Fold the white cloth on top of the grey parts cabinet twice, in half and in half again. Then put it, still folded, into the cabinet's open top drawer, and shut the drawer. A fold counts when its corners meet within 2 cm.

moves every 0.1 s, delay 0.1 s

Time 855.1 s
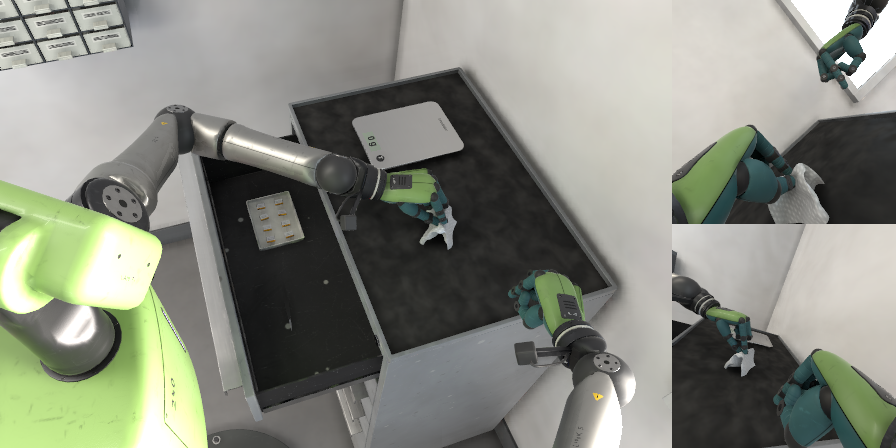C554 R580697353472582550516453587000t521543580i518545623m506543574r490540566l478538560e543652241 L555706397561579495421561507000t514462625i516448626m506455563r490457556l478459551e426686434

L507502499
hold
hold
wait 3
L495501501
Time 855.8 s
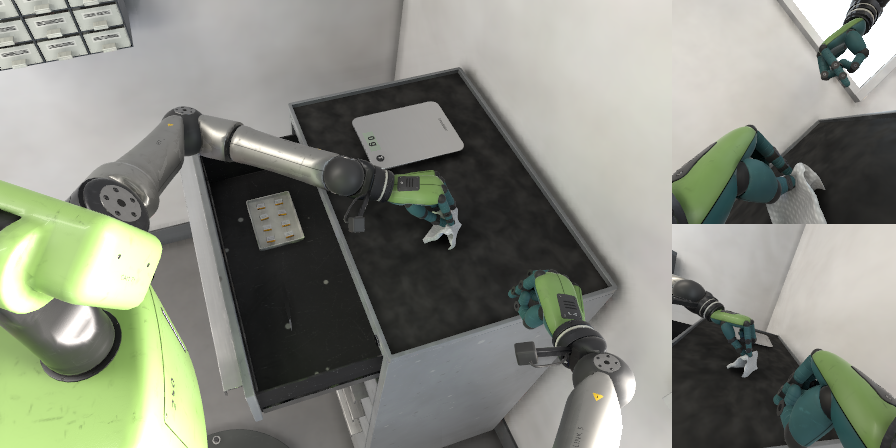C554 R580697353472582550516453587000t521543580i518545623m506543574r490540566l478538560e543652241 L558707396561579495421561507000t514462625i516448626m506455563r490457556l478459551e429686434

L491502501
L489503501500500501500
L490504501500500502500
L490505500500500503500
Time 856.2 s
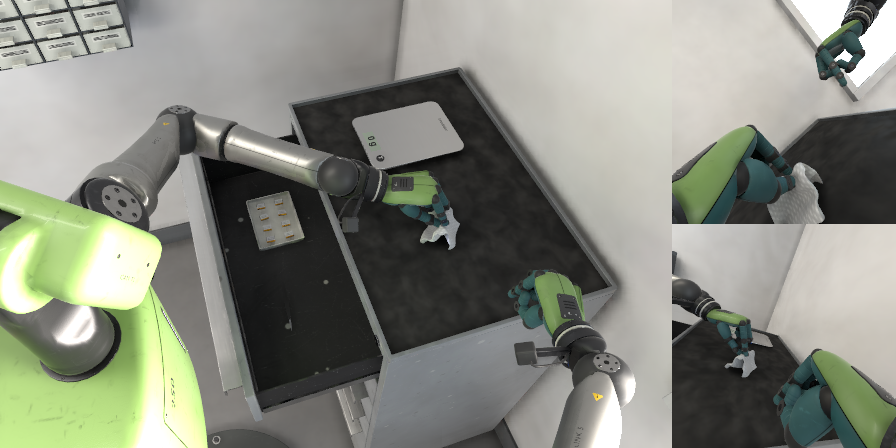C554 R580697353472582550516453587000t521543580i518545623m506543574r490540566l478538560e543652241 L555708397561579496421561507000t514462625i516448626m506455563r490457556l478459551e426686434

L491506501500500504500
L493507501501500505500
L495506500501500506500
L497504500
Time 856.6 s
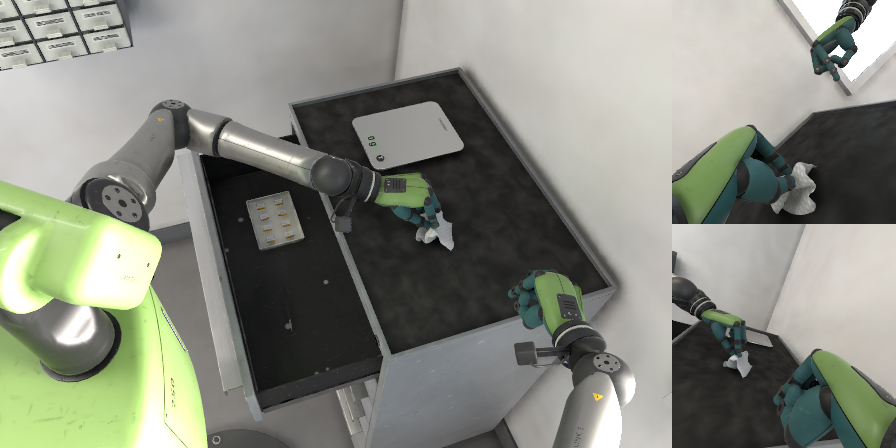C554 R580697353472582550516453587000t521543580i518545623m506543574r490540566l478538560e543652241 L551710397556583496418556508000t514462625i516448626m506455563r490457556l478459551e424683435

L499501500500500502500
hold
hold
R493506517502503500500
